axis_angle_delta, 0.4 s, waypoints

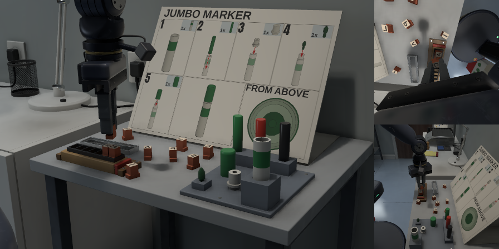R 405 198 82, -1 0 -100, -67 -74 1, 15. Base. Camera 58 -608 345, 51 81 -29, 84 -54 -2

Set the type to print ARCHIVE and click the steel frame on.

position: -1.2 1.8 -0.7; rotation: 0.01 0.01 -1.00 23.0; gripper: 0.8
base: 0.1 0.1 0.0
